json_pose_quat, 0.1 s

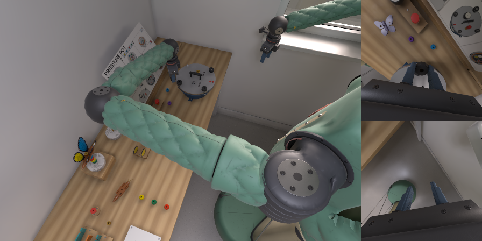R 588 -446 177, 0 1 -100, 13 -99 -1, 45. L 819 46 160, 0 0 -100, 92 -39 -1, 30. Base. Camera 125 475 1073, 42 -28 -86, -61 -79 -4
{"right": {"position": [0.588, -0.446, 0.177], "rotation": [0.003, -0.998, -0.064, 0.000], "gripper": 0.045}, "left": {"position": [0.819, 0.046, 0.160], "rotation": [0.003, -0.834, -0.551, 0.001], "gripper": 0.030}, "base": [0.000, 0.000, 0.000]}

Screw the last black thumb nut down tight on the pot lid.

{"right": {"position": [0.588, -0.446, 0.176]}, "left": {"position": [0.844, -0.016, 0.161], "rotation": [0.001, -0.802, -0.598, -0.003], "gripper": 0.021}}
